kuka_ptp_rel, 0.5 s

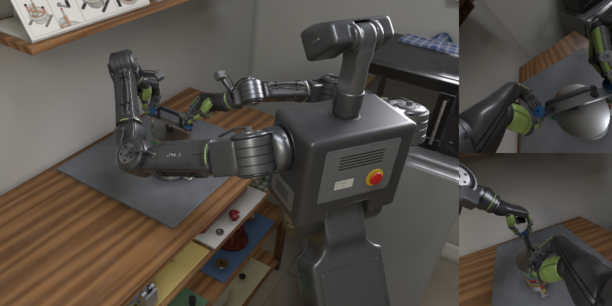R joints 80 -1 -80 100 33 -71 121, 434 243 234, 2 72 -70, 100 -2 1, 0, tips 16 41 124, 24 50 125, 6 48 123, -10 42 61, -21 41 55. L joints 60 45 -24 78 74 -92 -27, 564 332 218, 0 0 -100, -73 68 0, 17, tips 14 -31 124, 23 -65 125, 6 -62 124, -10 -40 63, -21 -39 56. Torso joints 442. Base. Camera -716 611 933, 76 -33 -56, -37 -93 5

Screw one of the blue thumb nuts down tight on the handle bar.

R: PTP_REL {A1 0.04, A2 -0.10, A3 -0.02, A4 0.12, A5 -0.07, A6 -0.18, A7 0.12}
R: GRIP(0.5)
L: PTP_REL {A1 10.26, A2 -6.06, A3 -4.34, A4 -20.96, A5 7.49, A6 -12.64, A7 -34.25}
L: GRIP(4.4)
L: SET_thumb({thumb_x -3.0, thumb_y 21.4, thumb_z 7.0})
L: SET_index({index_x 1.3, index_y -9.3, index_z 2.5})
L: SET_middle({middle_x 0.4, middle_y -7.4, middle_z 3.3})
L: SET_ring({ring_x 0.1, ring_y 0.1, ring_z -0.1})
L: SET_little({little_x -0.5, little_y -0.3, little_z 0.1})
